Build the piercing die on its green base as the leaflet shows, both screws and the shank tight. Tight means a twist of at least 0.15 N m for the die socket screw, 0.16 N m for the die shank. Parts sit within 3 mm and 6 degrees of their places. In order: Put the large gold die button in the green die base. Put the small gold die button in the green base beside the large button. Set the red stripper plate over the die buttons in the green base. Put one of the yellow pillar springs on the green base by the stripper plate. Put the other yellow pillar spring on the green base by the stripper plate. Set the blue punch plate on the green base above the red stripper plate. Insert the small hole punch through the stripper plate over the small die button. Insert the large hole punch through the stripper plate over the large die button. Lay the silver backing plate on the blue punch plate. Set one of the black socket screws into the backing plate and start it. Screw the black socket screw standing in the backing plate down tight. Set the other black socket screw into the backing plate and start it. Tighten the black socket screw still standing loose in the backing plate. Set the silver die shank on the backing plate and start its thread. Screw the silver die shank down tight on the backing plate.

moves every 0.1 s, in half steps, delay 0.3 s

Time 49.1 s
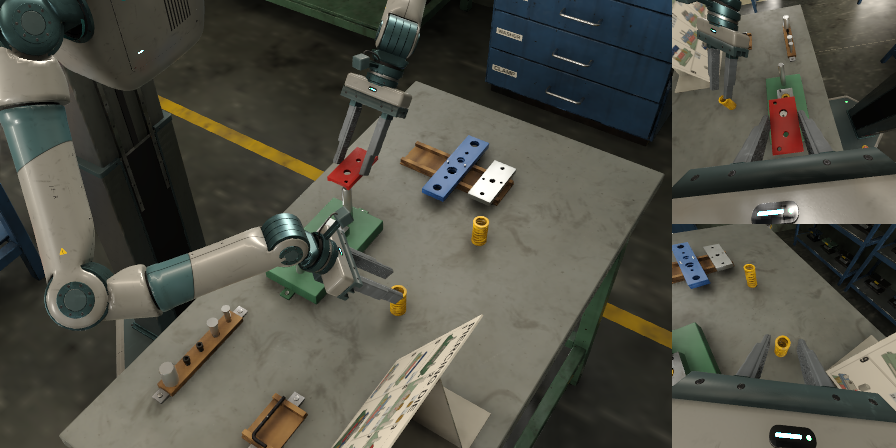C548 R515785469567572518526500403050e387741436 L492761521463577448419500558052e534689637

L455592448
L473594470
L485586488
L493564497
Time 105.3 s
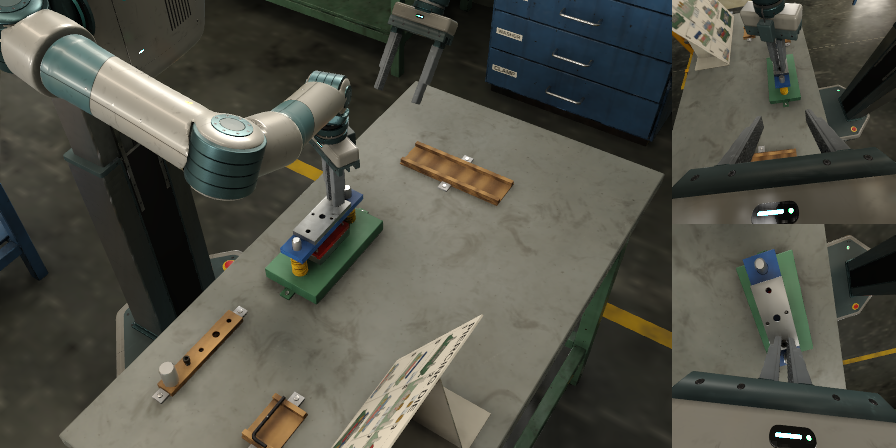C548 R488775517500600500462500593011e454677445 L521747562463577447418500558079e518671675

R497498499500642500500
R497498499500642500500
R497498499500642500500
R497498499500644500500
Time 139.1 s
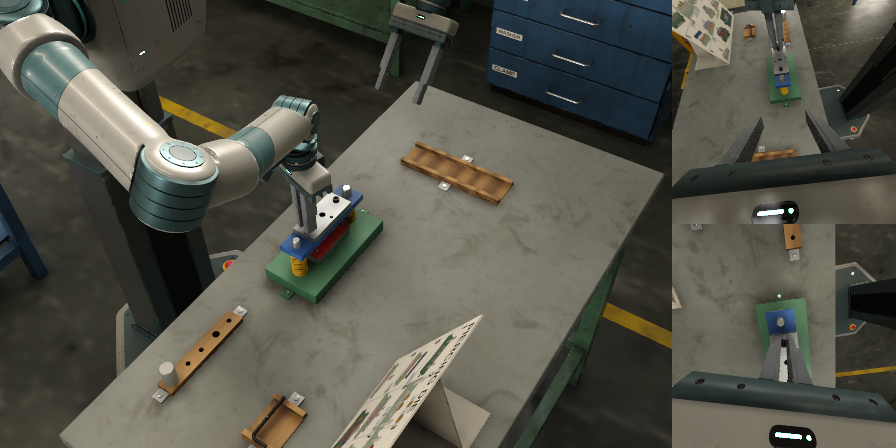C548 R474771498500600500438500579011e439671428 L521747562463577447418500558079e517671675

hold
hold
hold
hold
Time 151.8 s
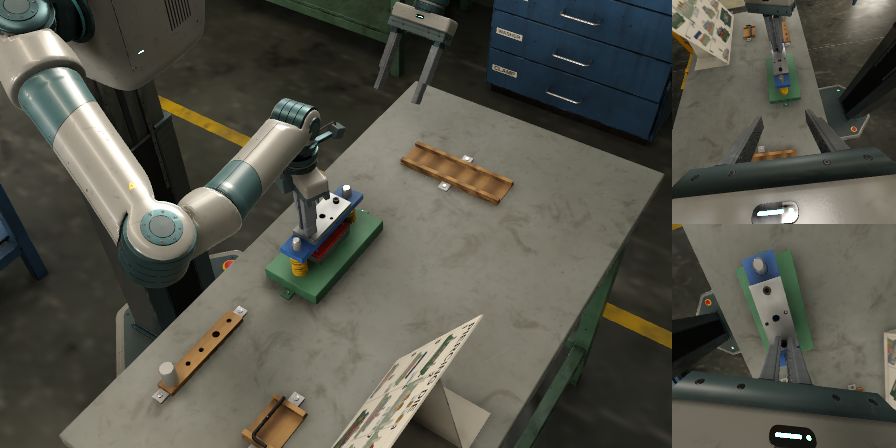C548 R475775498500600500531500405011e427704428 L520747562463577447418500558079e517671675

R496498500500642500500
R496498500500642500500e483548518
R496498500500642500500
R496498500500636500500
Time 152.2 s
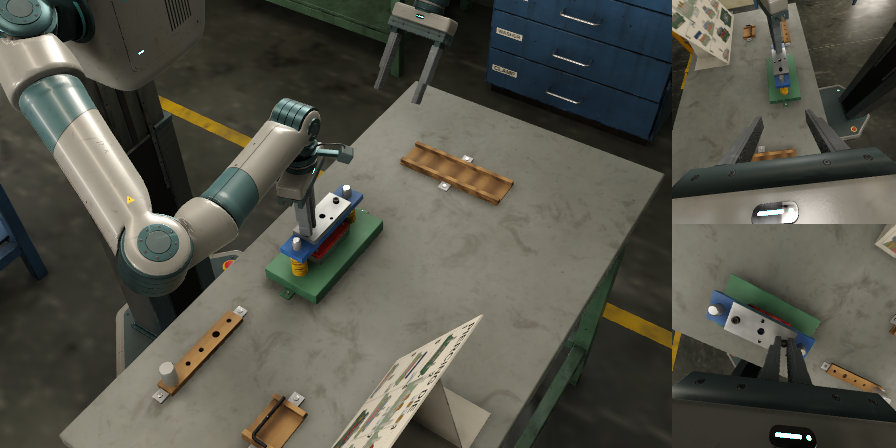C548 R475775498500600500453500412011e424713430 L521747562463577447418500558079e517671675

R496498500500598500500
R496498500500556500510
R496498500500520500507
R497498499500498500500e507488496
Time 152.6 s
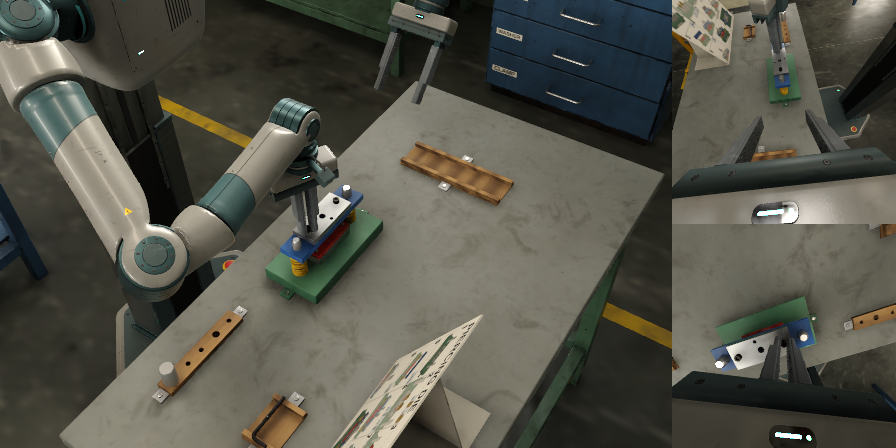C548 R475776498500600500404500471011e421721433 L521747562463577447418500558079e517671675

R497498499500456500500e519452478
R499498498500412500500
R499498498500378500500
R497498499501364502500e522440479
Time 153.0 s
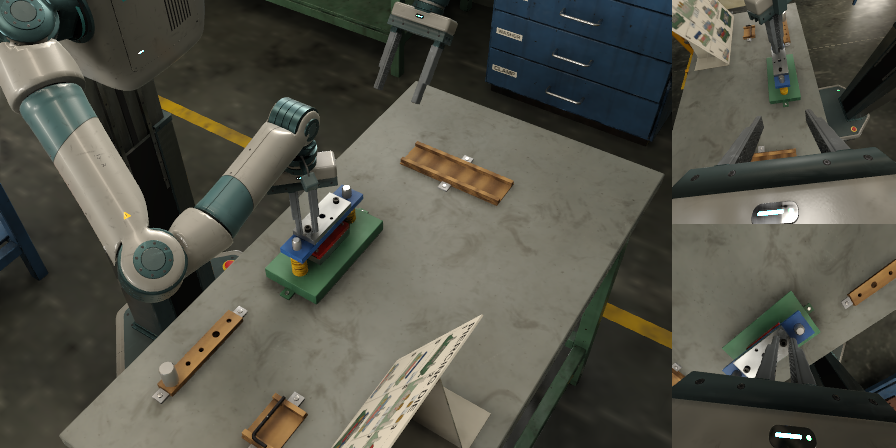C548 R475775498500600500401500484018e421720433 L520747562463577447418500558079e518671675

R496498500500358500500
R496498500500358500500
R497498499502360499500
R497498499501362502500
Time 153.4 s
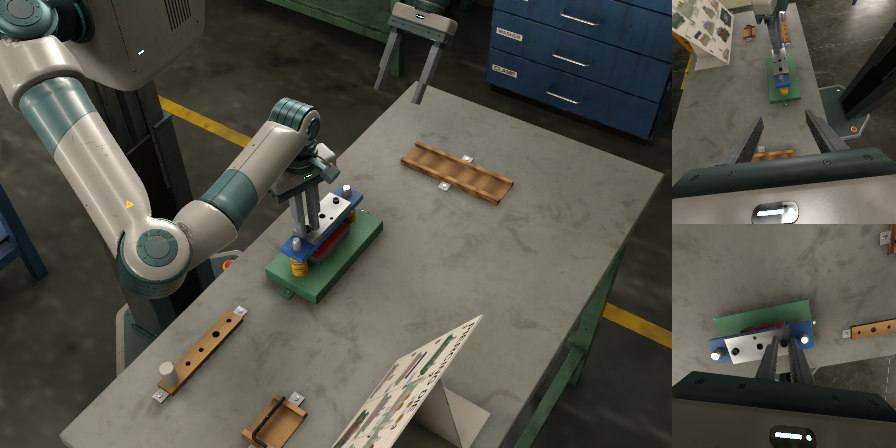C548 R475775498500600499431499428018e425710429 L521747562463577447418500558079e518671675

R497498499501360502500e513464491
R497498499500358500500
R497498499502358499500
R496498500500358500500
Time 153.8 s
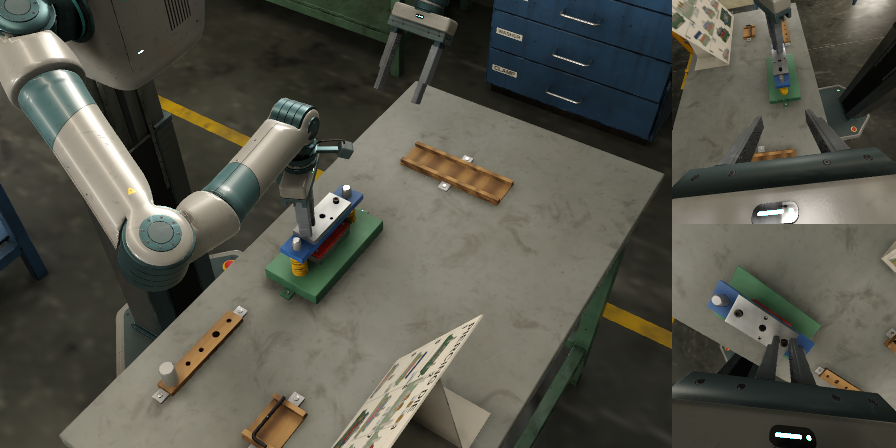C548 R475775498500600500503500400018e428702427 L520747562463577447418500558079e518671675

R497498499500358500500
R497498499500358500500
R497498499500356500500
R497498499501356502500e522450500
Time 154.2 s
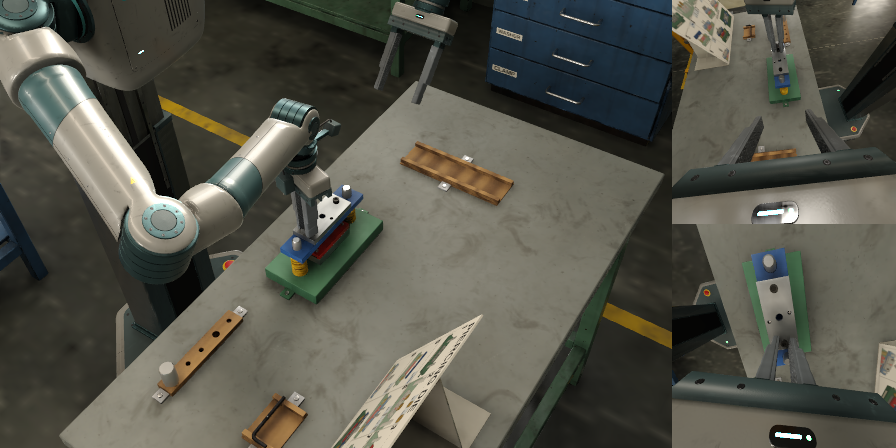C548 R475775498500600500574500433018e430696426 L520747562463577447418500558079e518671675

R497498499501356502500
R499498498500358500500
R497498499500358500500
R496498500500358500500
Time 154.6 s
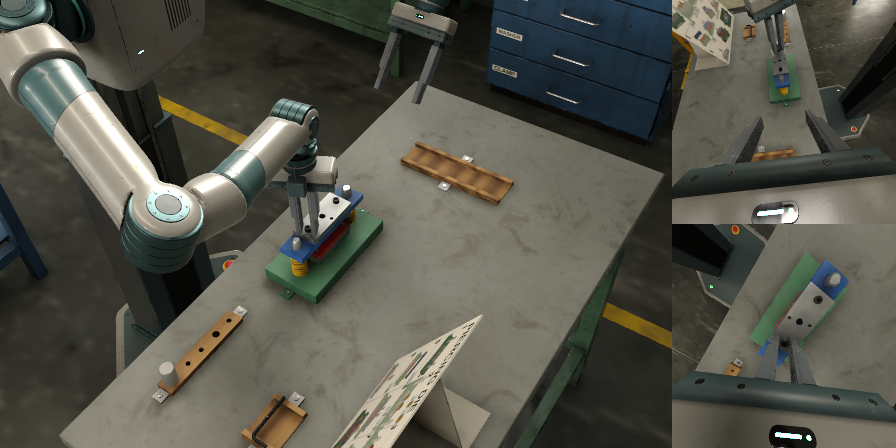C548 R475775498500600500600500507018e433689426 L520747562463577447418500558079e518671675

R496498500500358500500
R497498499500356500500e519458507
R497498499500356500500
R498498497500356500500
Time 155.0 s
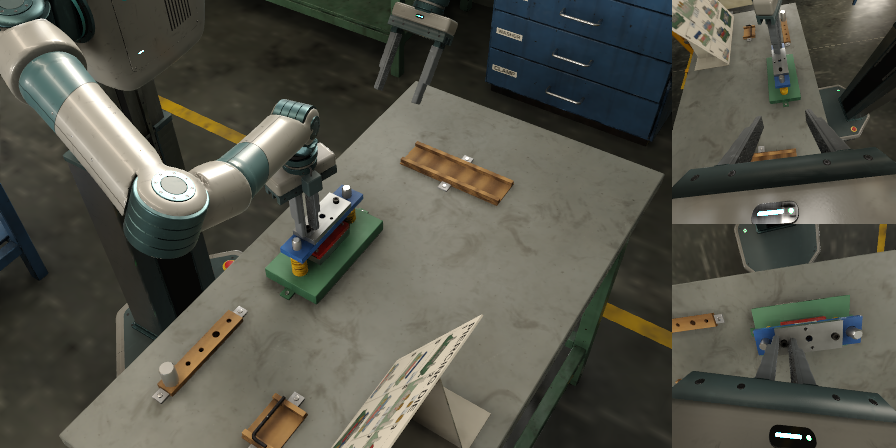C548 R475776498500600500564500576018e436682427 L520747562463577447418500558079e517671675

R496498498500358500500
R497498499500362500500e520458513
R497498499500398500500
R497498499500440500500
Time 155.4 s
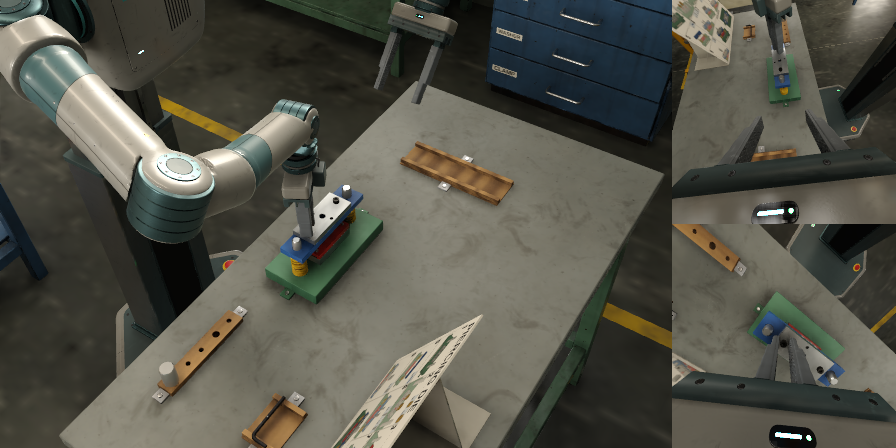C548 R475775498500600500489500599018e439676428 L520747562463577447418500558079e517671675

hold
R497498499500494500482
hold
hold
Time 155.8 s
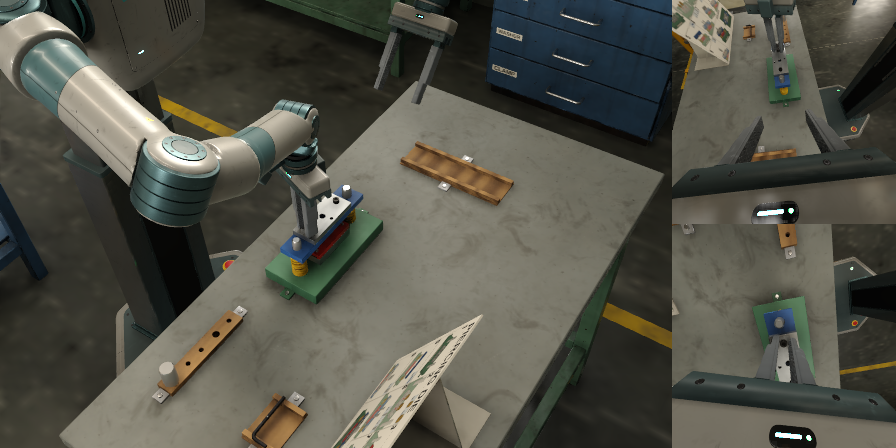C548 R475775498500600500439500579018e441671429 L520747562463577447418500558079e517671675

hold
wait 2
R496498500500544500500
R496498500500590500500
R496498500500626500500
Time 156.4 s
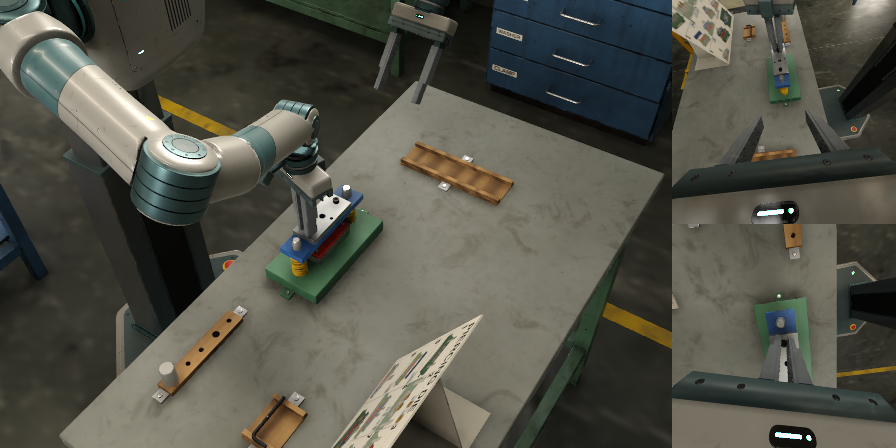C548 R475775498500600500439500579012e441671429 L520747562463577447418500558079e517671675

R497498499500638500500
R497498499500640500500
R497498499500642500500e484540494
R497498499500644500500
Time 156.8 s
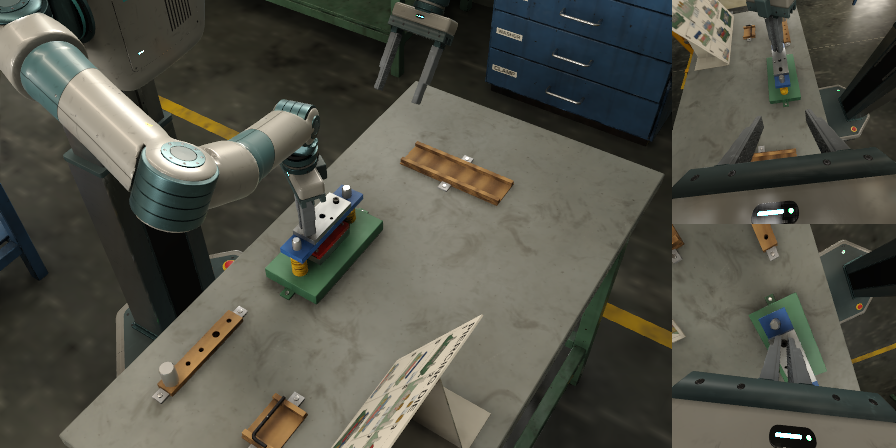C548 R475775498500600500481500598012e438676428 L521747562463577447418500558079e517671675

R497498499500644500500
R497498499500644500500
R497498499500642500500e483538496
R497498499500642500500
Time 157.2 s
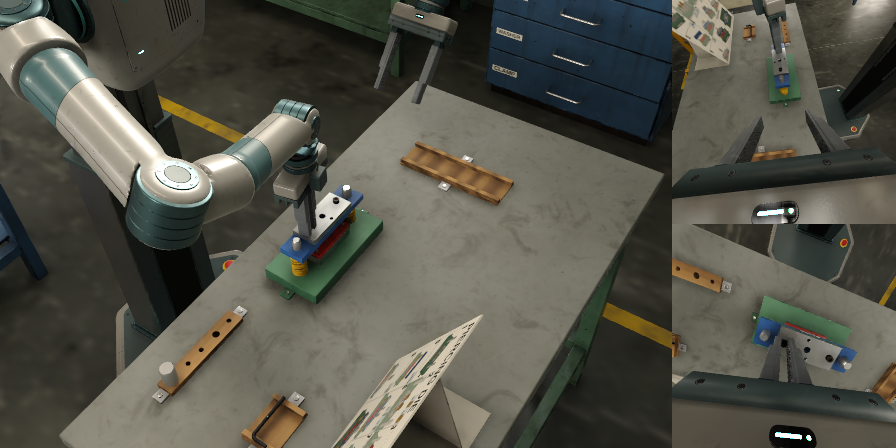C548 R475776498500600500558500582012e436683427 L520747562463577447418500558079e517671675

R497498499500642500500
R497498499500644500500
R497498499500644500500
R497498499499644498500
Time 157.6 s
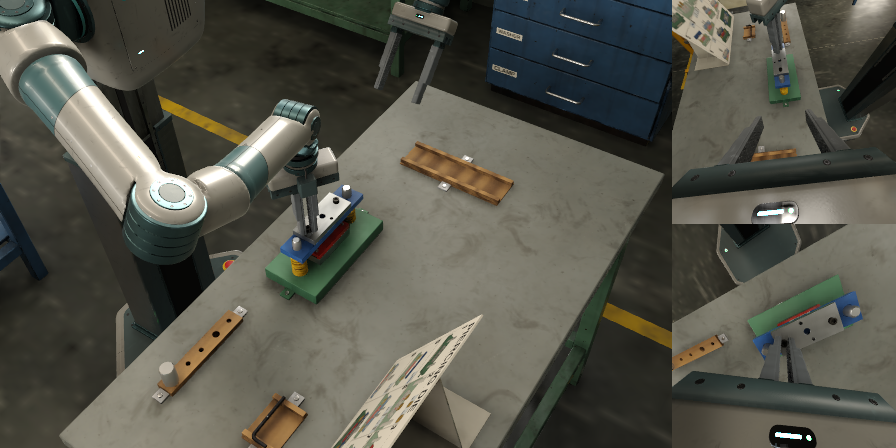C548 R475776498500600500599500515012e433690426 L520747562463577447418500558079e517671675

R497498499499642498500e483542504
R496498500500642500500
R496498500500642500500
R496498500500644500500
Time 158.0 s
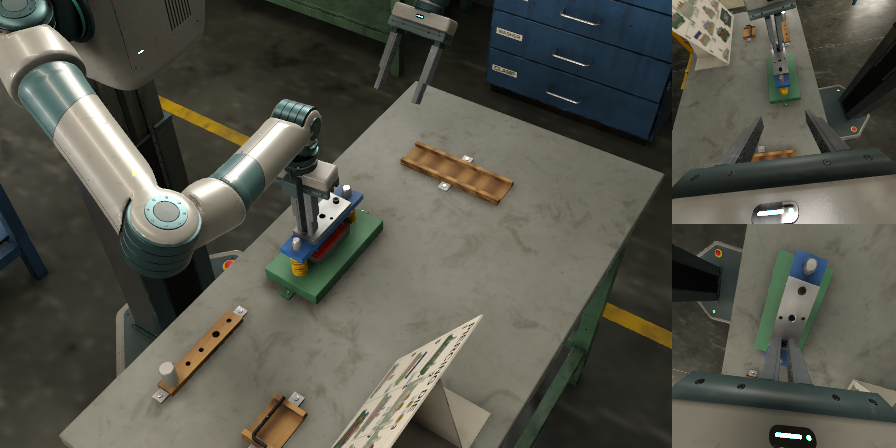C548 R475776498500600500579500439012e430698427 L520747562463577447418500558079e517671675

R496498500500644500500
R496498500500644500500e483546511
R496498500500642500500
R496498500500642500500
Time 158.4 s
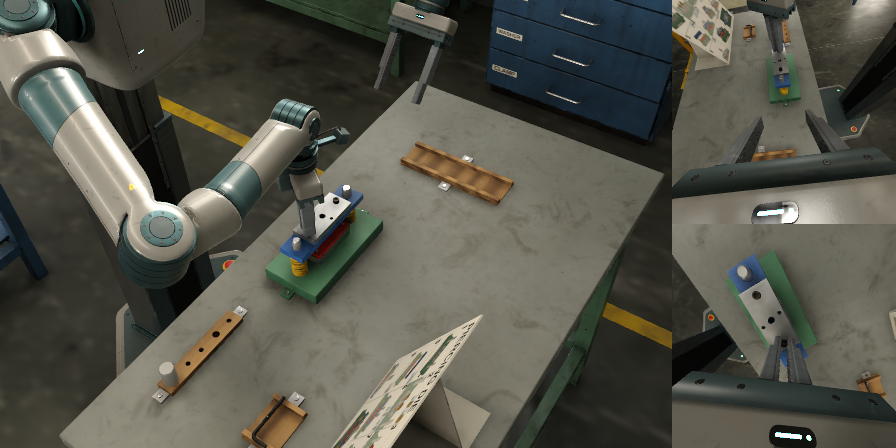C548 R475776498500600500511500401012e426705428 L521747562463577447418500558079e518671675

R496498500500642500500
R496498500500644500500
R496498500500636500500
R496498500500598500500
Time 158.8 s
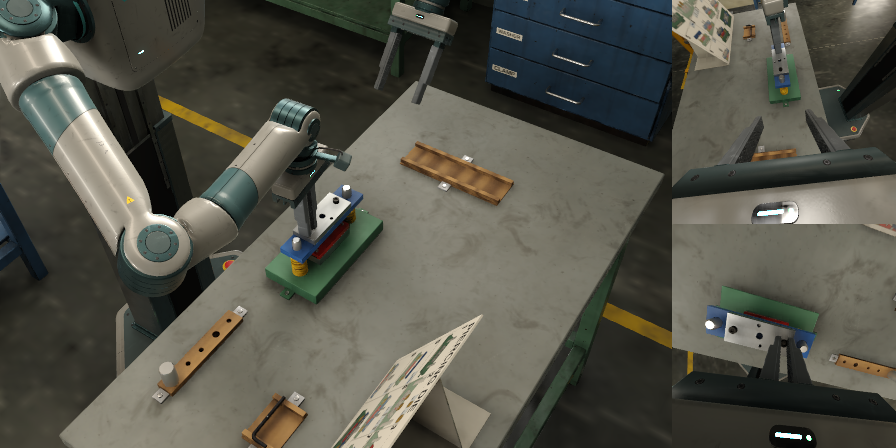C548 R475776498500600500436500423012e423713430 L521747562463577447418500558079e517671675

R496498500500554500510
R496498500500520500507
R497498499500506500500
hold
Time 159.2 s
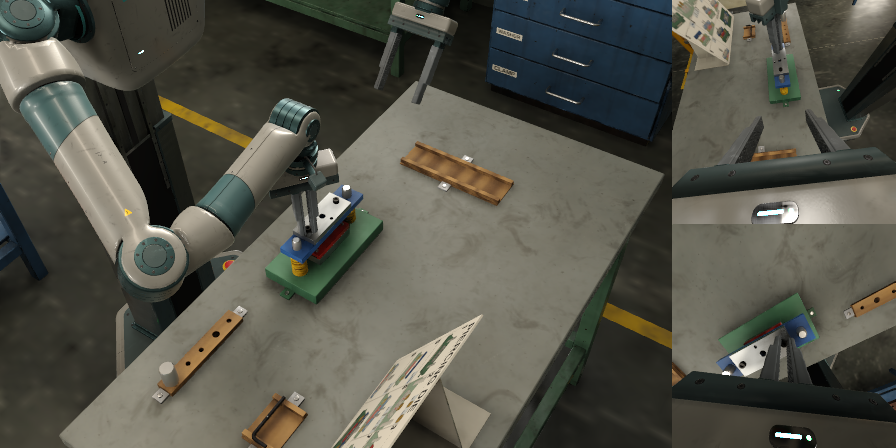C548 R475776498500600500402500481012e421720433 L521747562463577447418500558079e517671675

R499500498500492500500
R497498499500456500500e510476489
R497498499500412500500
R497498499500378500500
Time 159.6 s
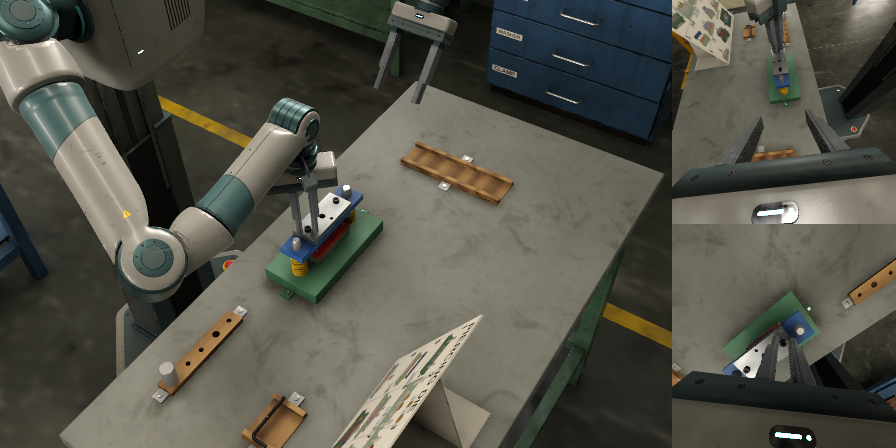C548 R475776498500600500401500486019e421721433 L520747562463577447418500558079e518671675

R497498499500362500500
R497498499500358500500
R497498499502358499500
R496498500503358501500e521446484
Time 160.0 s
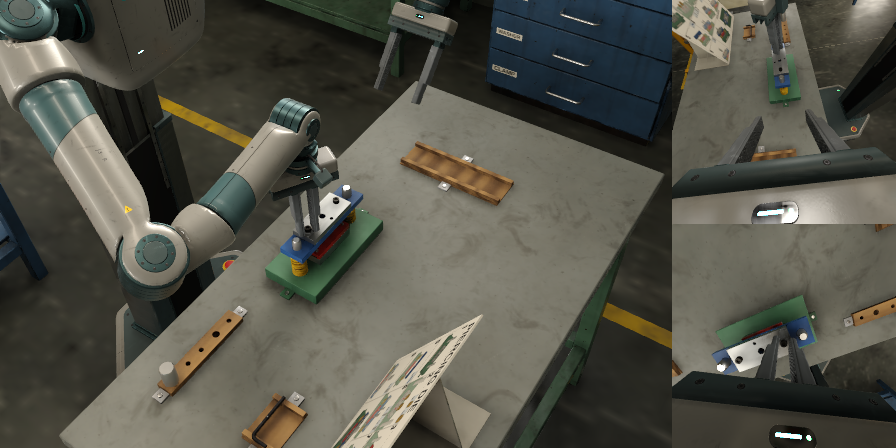C548 R475776498500600499418499442019e423714431 L520747562463577447418500558079e518671675

R496498500501358502500
R497498499500358500500
R497498499500356500500
R497498499500356500500
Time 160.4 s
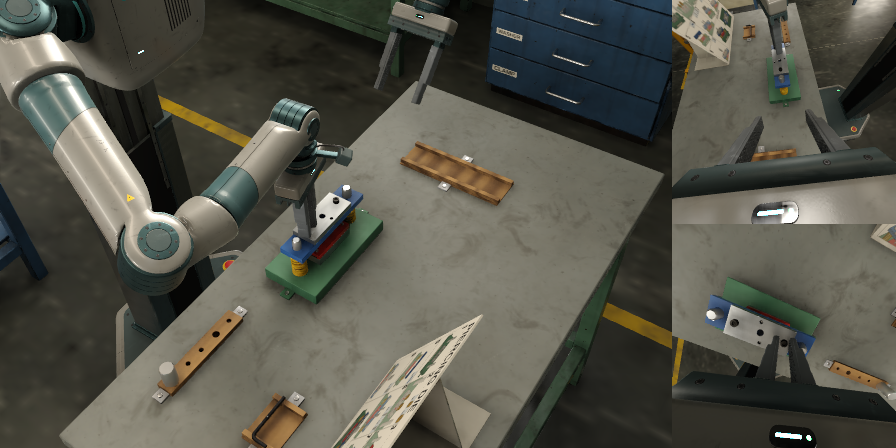C548 R475776498500600500485500401019e427706428 L520747562463577447418500558079e517671675

R497498499500356500500
R497498499500358500500e518452495
R497498499501358502500
R497498499501358502500
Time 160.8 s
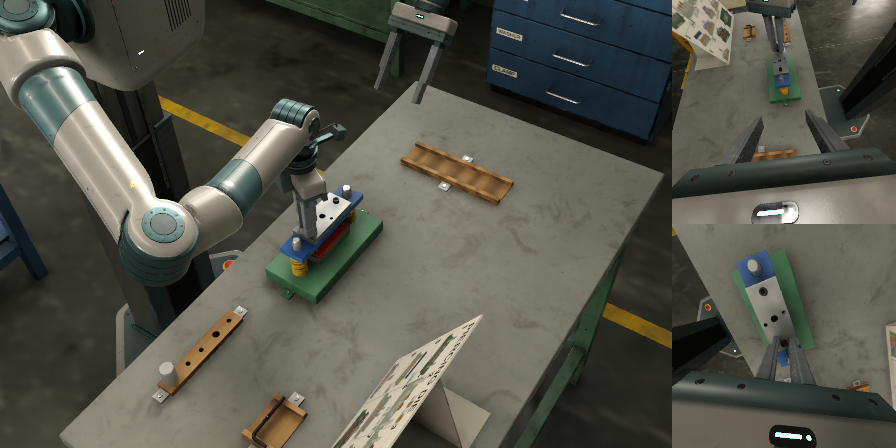C548 R475776498500600499561499421019e430698427 L520747562463577447418500558079e517671675

R497498499501358502500
R497498499500356500500e519454500
R497498499500356500500
R497498499500356500500
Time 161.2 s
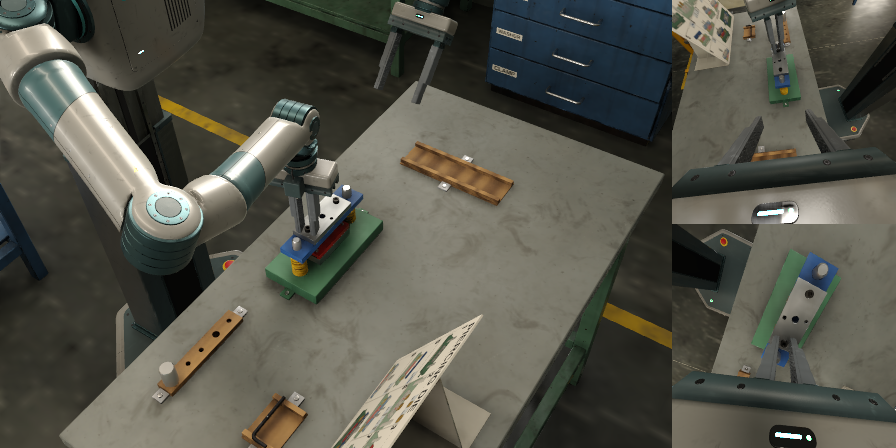C548 R475776498500600500599500488019e433691426 L520747562463577447418500558079e518671675

R496498500501358502500
R497498499501358502500e518458505
R497498499500358500500
R497498499500356500500
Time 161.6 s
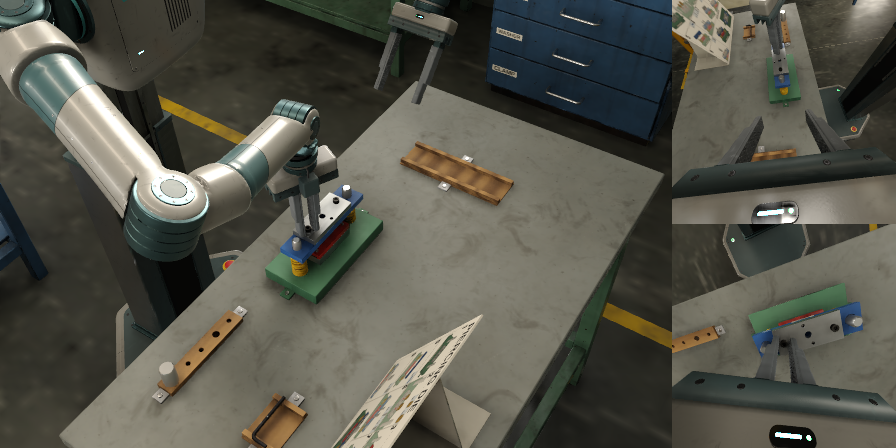C548 R475776498500600500577500564019e436684427 L520747562463577447418500558079e517671675

R497498499500356500500e520454509
R496498498500356500500
R497498499500364500500
R497496499500402500500
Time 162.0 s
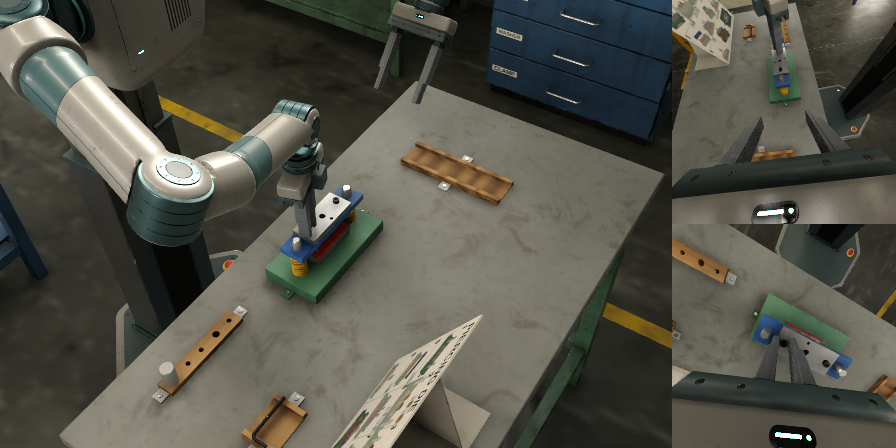C548 R475776498500600500507500600019e439677428 L520747562463577447418500558079e517671675

R497498499500446500500
hold
R497500499500494500482
R497498499
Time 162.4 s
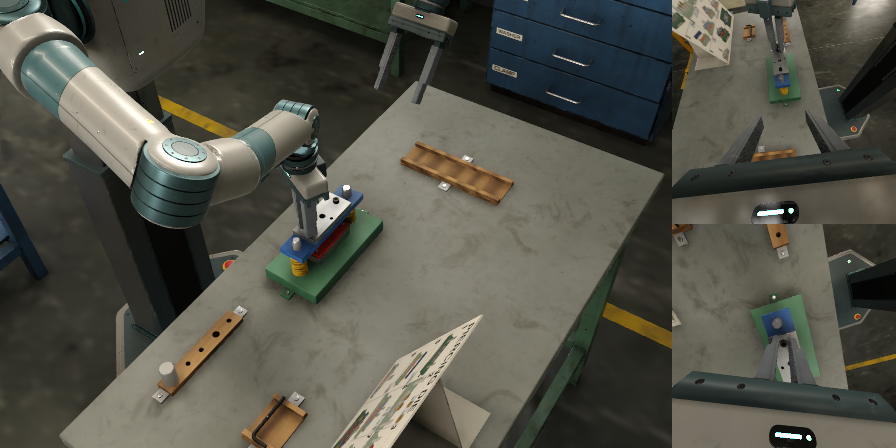C548 R475776498500600500442500582019e441672429 L520747562463577447418500558079e517671675

hold
hold
hold
hold
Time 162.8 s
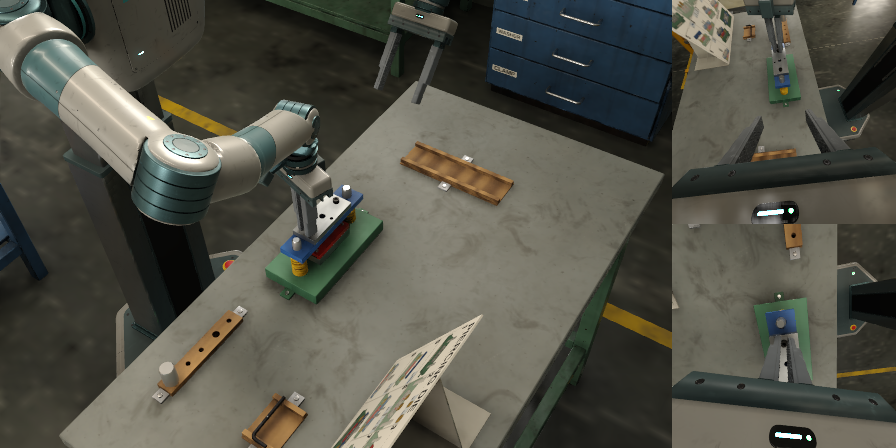C548 R475776498500600500438500579012e441671429 L520747562463577447418500558079e517671675

R496498500500546500500
R496498500500590500500
R496498500500626500500
R496498500502638499500e483538492
R497498499502642499500
R497498499502642499500
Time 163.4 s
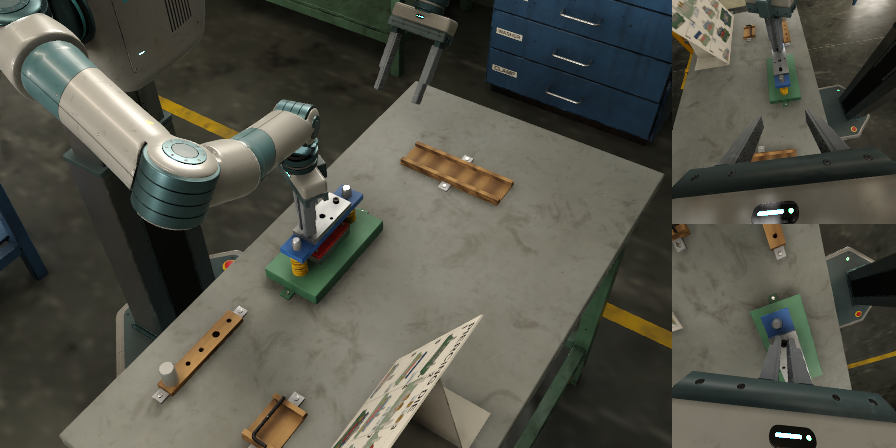C548 R475776498500600499472500596012e440675428 L521747562463577447418500558079e517671675

R497498499500644500500
R497498499500644500500
R497498499500644500500e482542495
R497498499500642500500
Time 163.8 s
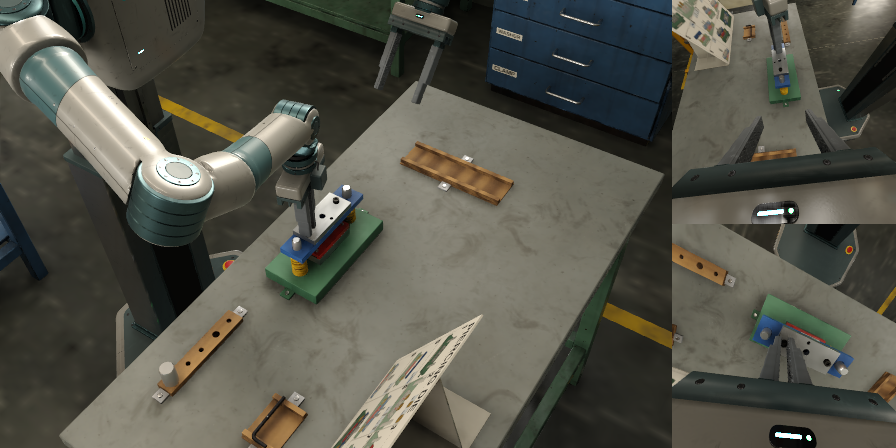C548 R475776498500600500549500587012e437681427 L520747562463577447418500558079e517671675

R497498499500642500500
R497498499500642500500e482542498
R497498499500644500500
R497498499500644500500
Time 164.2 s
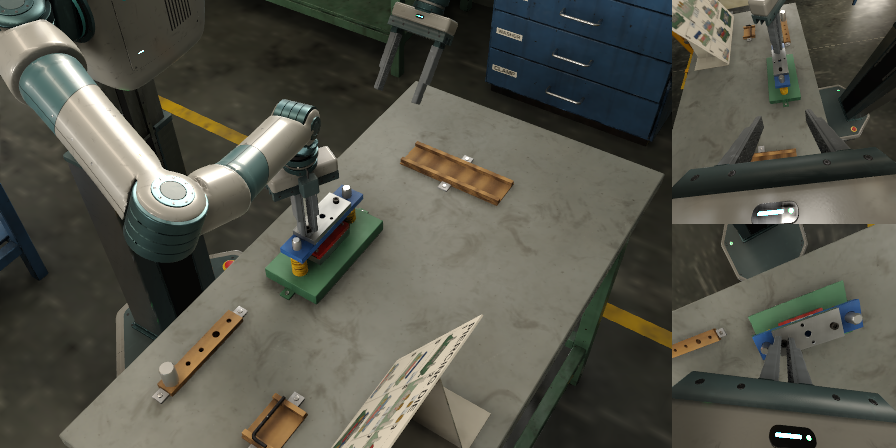C548 R475776498500600500597500525012e434688426 L520747562463577447418500558079e517671675

R497498499500644500500e482542502
R497498499499642498500
R497498499499642498500
R496498500499642498500
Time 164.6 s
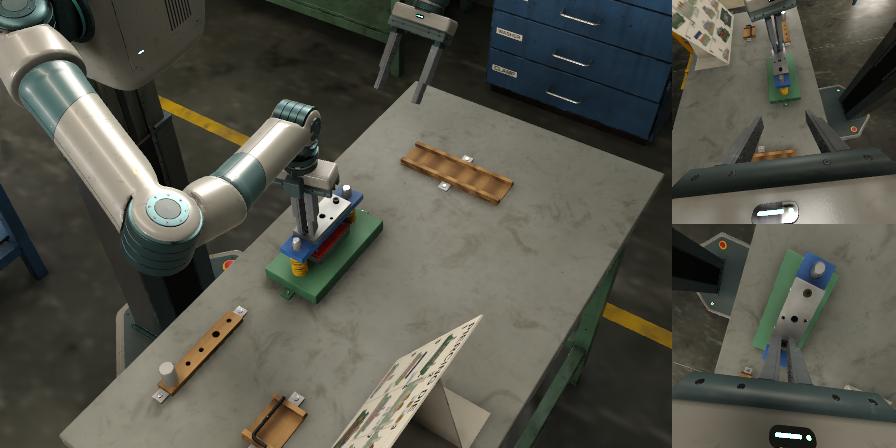C548 R475776498500600500585500447012e431696426 L520747562463577447418500558079e517671675

R496498500500644500500e481548508
R496498500500644500500
R496498500500642500500
R496498500500642500500
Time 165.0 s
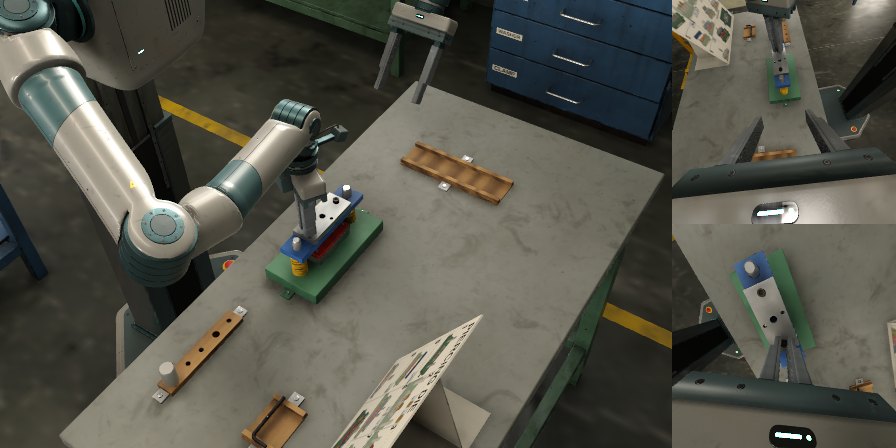C548 R475776498500600500521500402012e427703428 L521747562463577447418500558079e518671675

R496498500500642500500e481548515
R496498500500644500500
R496498500500644500500
R496498500500636500500
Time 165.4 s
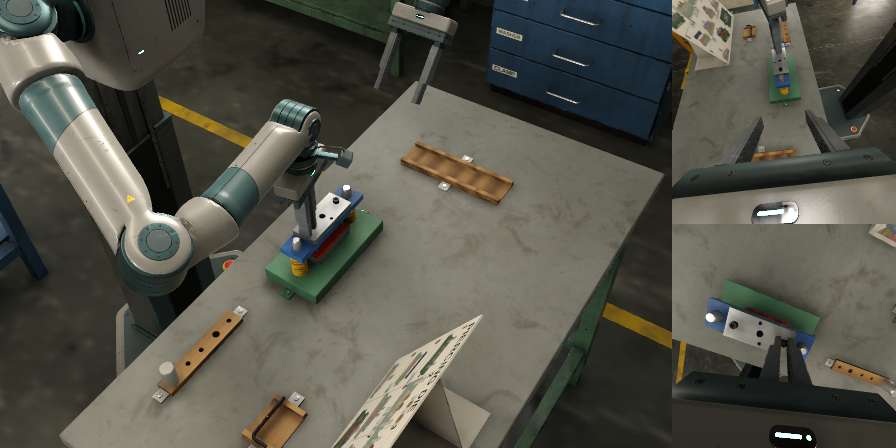C548 R475776498500600500444500417012e424711430 L521747562463577447418500558079e517671675

R496498500500598500500
R496498500500554500510
R496498500500520500507
hold
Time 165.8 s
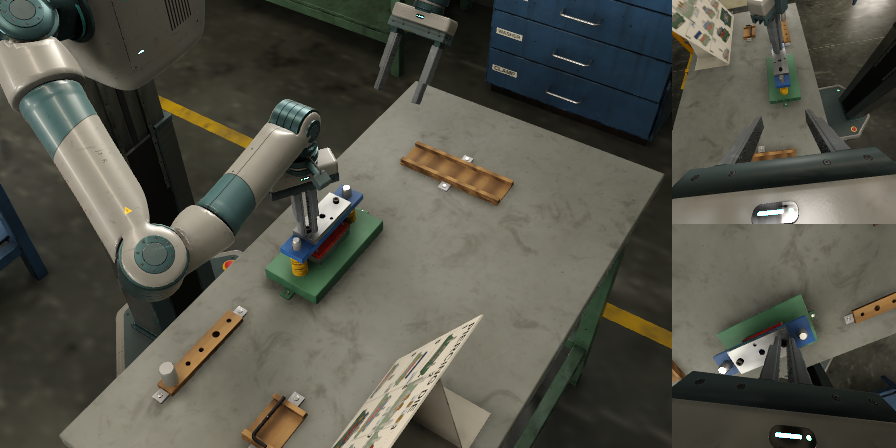C548 R475776498500600500403500477012e421719433 L521747562463577447418500558079e517671675

hold
R499500498500492500500
R499498498500456500500
R497498499500412500500e517460482
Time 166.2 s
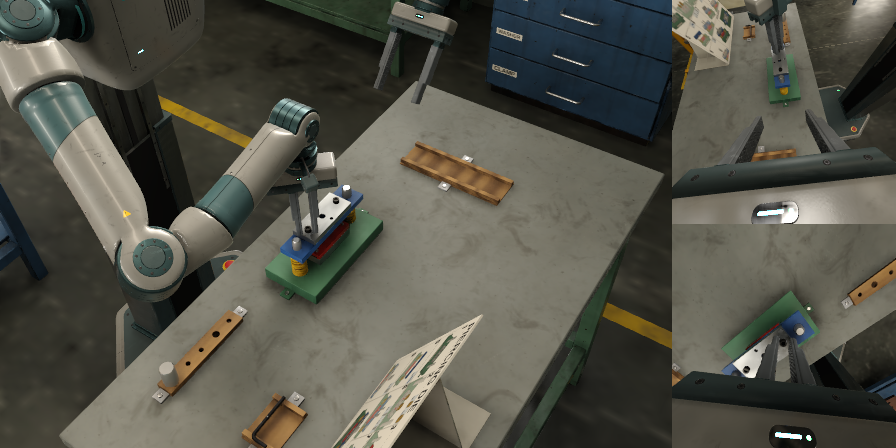C548 R474776498500600500401500486019e421720433 L520747562463577447418500558079e518671675

R497498499500378500500
R497498499500364500500
R497498499502358499500
R497498499502358499500
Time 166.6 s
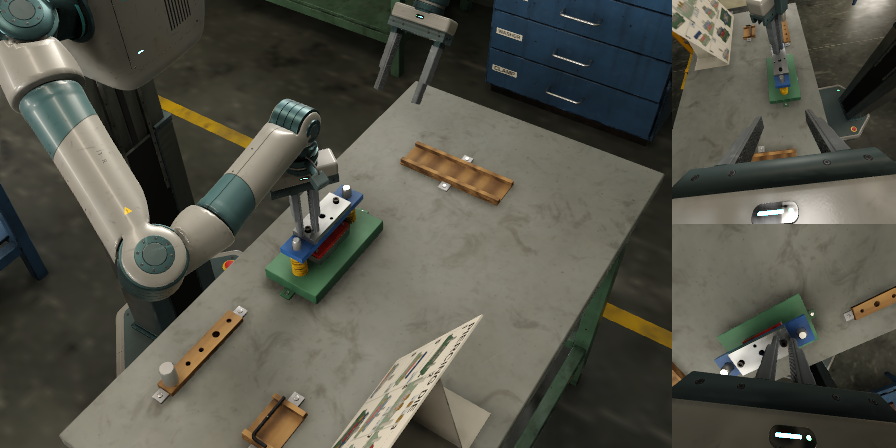C548 R475776498500600500413500451019e423716431 L520747562463577447418500558079e518671675

R496498500502356499500
R497498499500358500500e523446488
R497498499500358500500
R497498499500358500500
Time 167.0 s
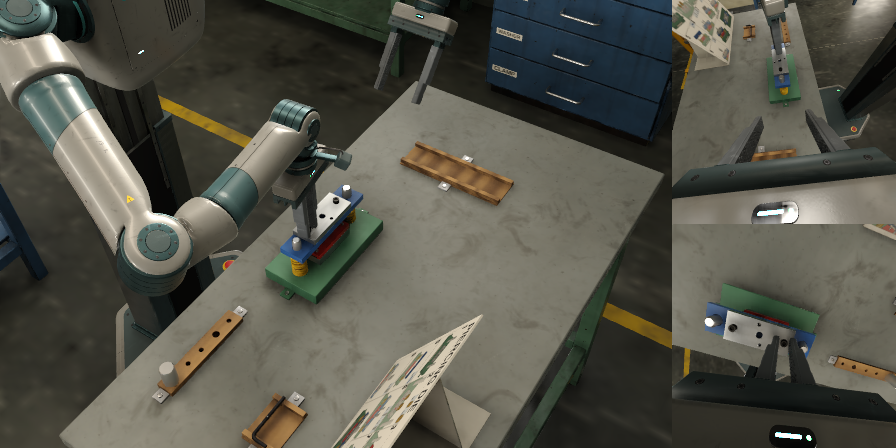C548 R475776498500600500475500403019e426708428 L520747562463577447418500558079e518671675

R497498499500356500500
R497498499500356500500
R497498499500356500500
R497498499501358502500
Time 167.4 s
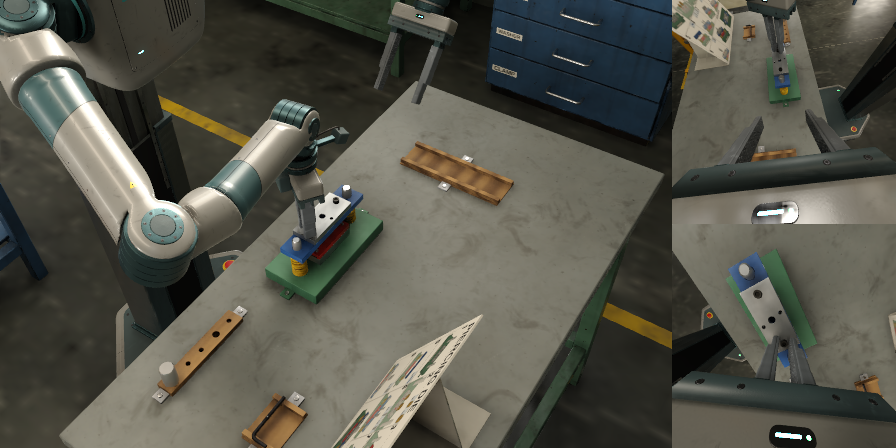C548 R475776498500600500552500415019e429700427 L521747562463577447418500558079e517671675

R497498499501358502500e521450499
R497498499500358500500
R497498499500358500500
R496498500500356500500
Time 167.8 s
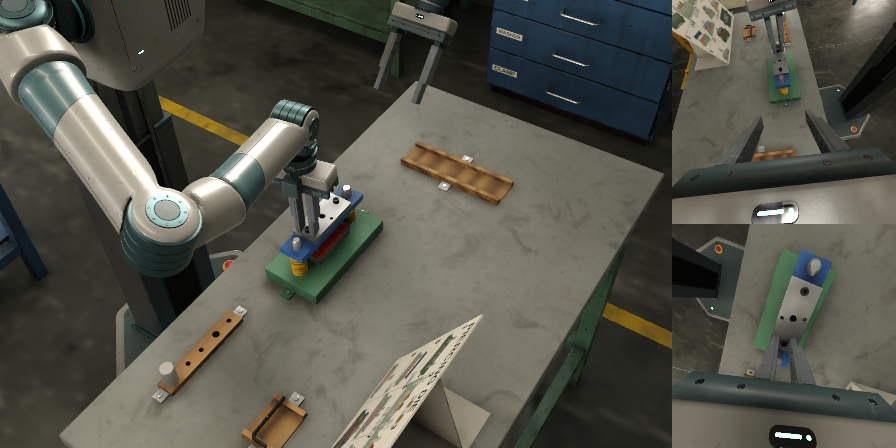C548 R475776498500600500598500479019e432692426 L520747562463577447418500558079e517671675

R497498499500356500500
R497498499500356500500
R497498499500358500500e522452508
R497498499500358500500
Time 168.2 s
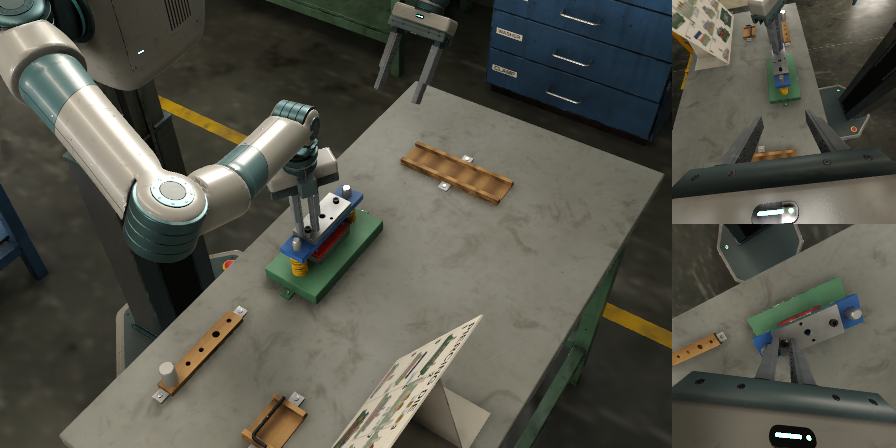C548 R475776498500600500583500556019e435685426 L520747562463577447418500558079e518671675

R497498499500358500500
R497498499500358500500
R497498499500356500500
R496498500500364500500
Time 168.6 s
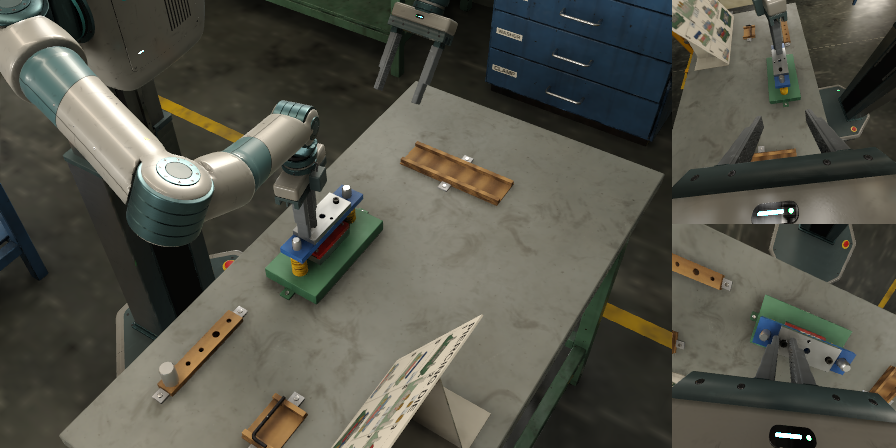C548 R475776498500600500518500598019e438678428 L520747562463577447418500558079e518671675

R496498498500402500500
R497498499500446500500
hold
R497498499500494500482
